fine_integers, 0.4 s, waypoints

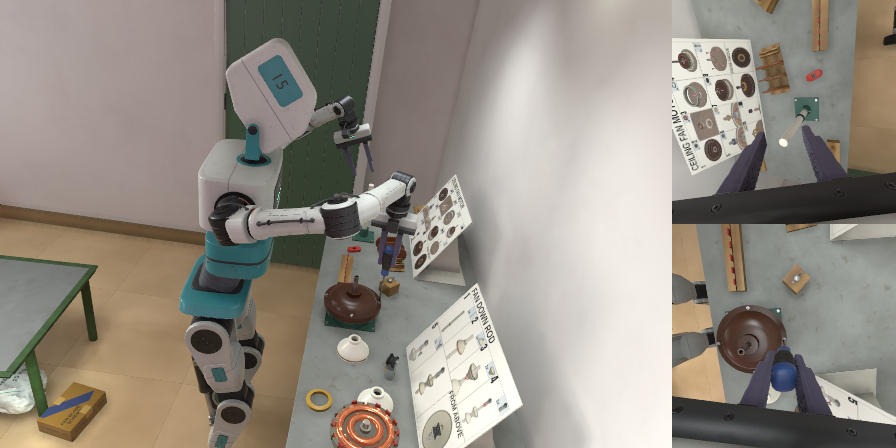R 497 -91 215, 0 0 -100, 96 -27 0, 29. L 423 353 320, 39 11 -91, -92 2 -39, 55. Base. Camera 268 -1362 1024, 4 88 -48, 99 1 11
49717,-9107,21519,-25043,-18963,-15,2853,42350,35269,31958,-19585,19514,-2873,5489,0,0,0

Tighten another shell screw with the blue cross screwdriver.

49621,-9148,22002,-17641,-25992,-5,0,42309,35249,31988,-19580,19508,-2880,5489,-5,-2,3
